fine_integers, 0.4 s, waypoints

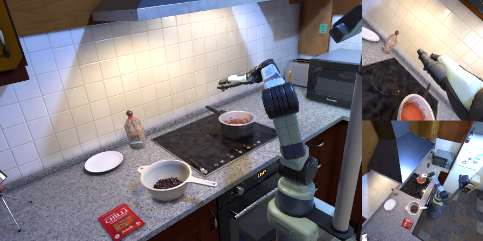R 438 -35 283, 42 15 -90, 84 31 44, 0, tips 65 96 80, 23 81 105, 4 84 111, -13 79 106, -31 69 91. Camera -501 869 755, 76 -49 -41, -58 -81 -11
43848,-3470,28303,16188,23165,5339,0,6461,9565,7962,2308,8054,10453,437,8425,11144,-1329,7866,10593,-3132,6856,9093

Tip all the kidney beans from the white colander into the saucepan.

38090,11163,25327,10638,27060,6256,0,6467,9560,7964,2315,8078,10522,433,8483,11225,-1329,7852,10588,-3137,6859,9088
